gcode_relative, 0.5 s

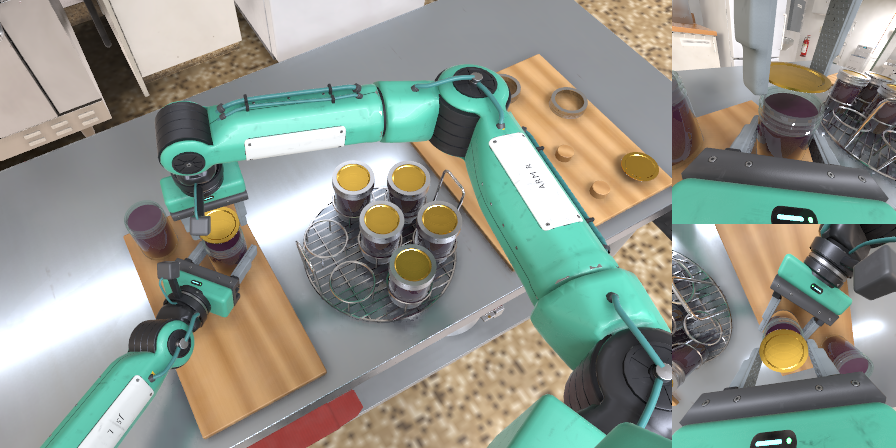R 644 -176 134, 1 0 -100, 48 88 1, 66. L 642 -183 55, 33 -91 -24, -94 -34 0, 65. Base. Camera 194 31 882, 35 -38 -86, -75 -66 -2

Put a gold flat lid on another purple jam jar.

T1 G91 G1 X-5.7 Y3.1 Z-17.1 A-0.2 B0.0 C0.4 S84.6
T2 G91 G1 X0.0 Y0.0 Z0.0 A0.0 B0.0 C0.0 S50.2
